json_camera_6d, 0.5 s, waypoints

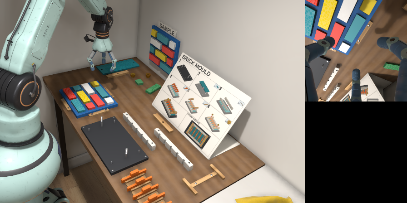R -239 -170 1355, -9 82 57, 83 -25 49, 83, tips 0 -50 146, 42 25 146, -43 25 147. Base. Camera 844, 9 -81 -58
{"arm": {"position": [-0.239, -0.170, 1.355], "rotation": [-0.545, -0.521, 0.657, 0.834, -0.252, 0.491], "gripper": 0.083, "thumb": [0.000, -0.050, 0.146], "index": [0.042, 0.025, 0.146], "middle": [-0.043, 0.025, 0.147]}, "base": [0.000, 0.000, 0.000]}

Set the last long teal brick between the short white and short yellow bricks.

{"done": true}
